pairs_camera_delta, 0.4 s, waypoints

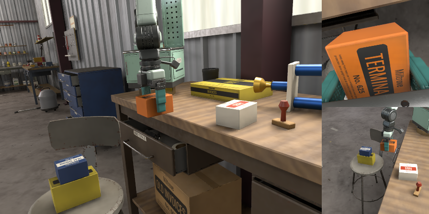R -23 -4 814, 8 97 24, 52 16 -84, 82. Camera 1122, -8 -97 -24

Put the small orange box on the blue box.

position x=-135 y=+52 z=+17 rotation rx=+0.4 ry=-0.6 rz=+0.1 grip=-2
